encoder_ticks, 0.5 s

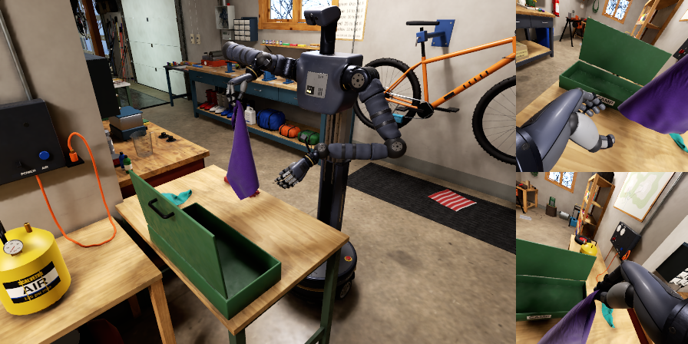R joints 111 28 -97 111 55 -90 112, 577 -64 578, 33 12 -94, 87 -42 26, 0, tips 16 42 125, 23 51 126, 4 50 125, -13 47 122, -28 49 109. L joints 4 41 -46 117 -15 -42 124, 473 97 250, 39 -72 -58, -86 -50 5, 52, tips 15 -13 125, 21 -80 125, 4 -81 125, -13 -81 121, -28 -83 109. Torso joints 937. Base. Camera 1371 953 926, -59 -66 -46, -74 68 -2
3311,2365,948,3314,2672,1021,3323,0,16,42,125,23,51,126,4,50,125,-13,47,122,-28,49,109,2099,2513,1520,3384,1873,1565,3463,52,15,-13,125,21,-80,125,4,-81,125,-13,-81,121,-28,-83,109,937,0,0,2048

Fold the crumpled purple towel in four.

3306,2321,983,3247,2739,939,3417,0,19,75,108,19,32,117,5,41,121,-13,48,122,-28,49,109,2047,2462,1537,3421,1786,1486,3481,55,15,-12,125,21,-81,125,4,-82,125,-13,-82,121,-28,-84,109,938,0,0,2048
